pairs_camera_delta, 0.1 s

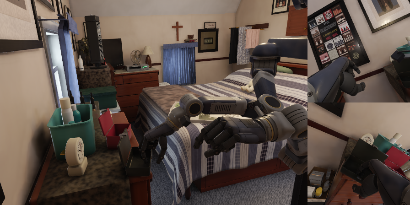R -5 202 736, -11 99 13, -99 -11 1, 28, tips 15 26 124, 24 68 125, 6 69 125, -10 40 66, -21 39 59. L 124 114 511, -71 66 22, 67 55 50, 18, tips 15 -24 124, 15 -70 125, 6 -44 74, -10 -40 66, -22 -39 60. Camera 1365, -5 -95 -29

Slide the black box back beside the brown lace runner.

R: position x=+0 y=+0 z=+0 grip=-8 thumb thumb_x=+0 thumb_y=+3 thumb_z=+0 index index_x=+0 index_y=-5 index_z=+0 middle middle_x=+0 middle_y=-5 middle_z=+0 ring ring_x=-1 ring_y=+0 ring_z=+0 little little_x=+1 little_y=+0 little_z=+0 | L: position x=+0 y=+0 z=+0 rotation rx=-0.1 ry=+0.0 rz=+0.0 grip=-1 thumb thumb_x=+0 thumb_y=+0 thumb_z=+0 index index_x=+0 index_y=+1 index_z=+0 middle middle_x=+0 middle_y=+0 middle_z=+0 ring ring_x=+0 ring_y=+0 ring_z=+0 little little_x=+0 little_y=+0 little_z=+0
